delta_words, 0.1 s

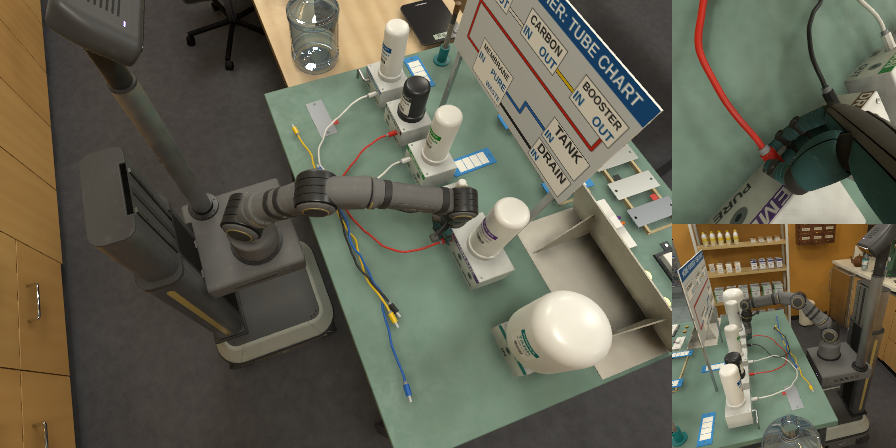R 291 995 409, 33 86 -40, -29 50 82, 8, tips 16 33 103, 22 53 105, 4 54 105. Base. Camera 1043, 0 91 41, 100 0 0

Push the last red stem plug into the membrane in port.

R left 4 down 2 near 1 tipright 1 close 8t501527484i495483493m500483492 B500500500
